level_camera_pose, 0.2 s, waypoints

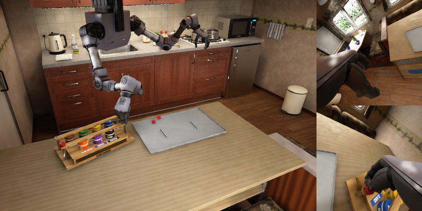R -181 708 1111, -1 100 -1, -24 -1 -97, 0, tips 18 45 122, 21 57 126, 5 55 125, -11 41 61, -27 39 55. L 345 459 1831, 0 100 0, -82 0 57, 66, tips 15 -6 125, 24 -88 125, 5 -87 126, -11 -40 66, -27 -38 59. Base. Camera 1673, 0 48 88, 100 -1 0
R455677528499600499476499403000t500500500i500500500m500500500r500500500l500500500 L586615708500600500418500557066t500500500i500500500m500500500r500500500l500500500 B500500500

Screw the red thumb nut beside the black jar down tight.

R454677528499600499476499403005t497491503i500499500m500502501r500499505l500499504 Li500499500m500500499r500500499
